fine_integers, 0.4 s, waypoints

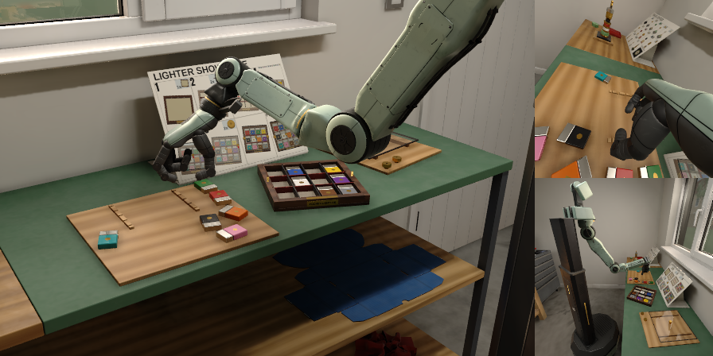R 615 -255 81, -6 17 -98, 97 25 -2, 23, tips 22 27 128, 23 86 130, 8 53 90, -14 48 79. Base. Camera 339 965 629, 7 -91 -40, -100 -8 1
61458,-25492,8092,-18343,-23563,-1465,2305,2249,2695,12847,2272,8568,13023,789,5252,8966,-1362,4841,7946,0,0,0

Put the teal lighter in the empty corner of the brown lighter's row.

71569,-15001,7186,-18047,-23305,-2157,2347,2255,2702,12839,2291,8584,13069,790,5253,8978,-1363,4874,7975,10,6,2
